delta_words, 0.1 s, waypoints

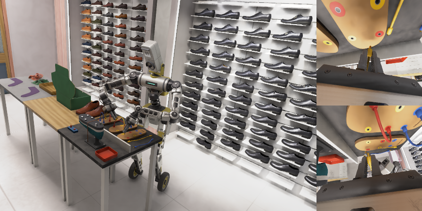R -278 809 1746, 57 71 -42, 60 -1 80, 11. L -187 871 1650, -46 81 -37, 37 -20 -91, 12. Base. Camera 944, 3 36 93, 100 -10 0

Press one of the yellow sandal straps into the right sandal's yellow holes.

R right 4 near 4 tipaway 0 close 11 L right 9 up 24 near 8 tipaway 0 close 11 B501500500
